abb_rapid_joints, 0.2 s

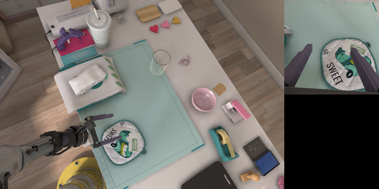R joints -8 -3 46 121 71 -46 162, 359 -115 106, 49 -62 -61, -78 -62 0, 80. Camera 248 -164 828, 35 -2 -93, 27 -95 13
MoveAbsJ [-7.9,-2.7,46.0,121.4,71.4,-46.0,162.0], vmax, fine, tool0;
g_MoveTo 80.0;

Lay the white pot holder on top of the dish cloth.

MoveAbsJ [-7.4,-1.3,48.9,119.4,68.8,-46.7,164.9], vmax, fine, tool0;
